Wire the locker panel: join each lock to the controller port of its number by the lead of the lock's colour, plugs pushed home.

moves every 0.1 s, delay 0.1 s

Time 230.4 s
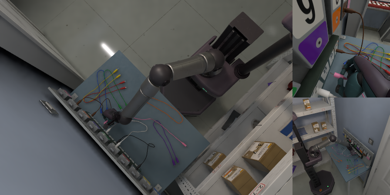C581 R440856268478587457437521575001t518534606i519557607m507545562r490543556l478542551e518745315

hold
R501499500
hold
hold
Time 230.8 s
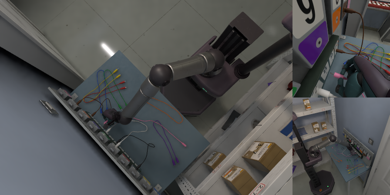C581 R440856268478587457437521575001t518534606i519557607m507545562r490543556l478542551e518745315

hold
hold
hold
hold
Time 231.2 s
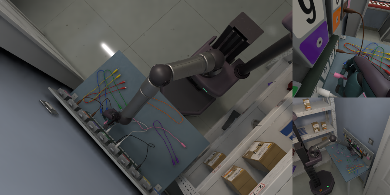C581 R440856268478587457437521575001t518534606i519557607m507545562r490543556l478542551e518745315

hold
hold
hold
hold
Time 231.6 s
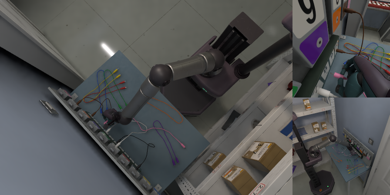C581 R440856268478587457437521575001t518534606i519557607m507545562r490543556l478542551e518745315

hold
R499500500500496500500
R496501499499493501500
R495501498499493501500
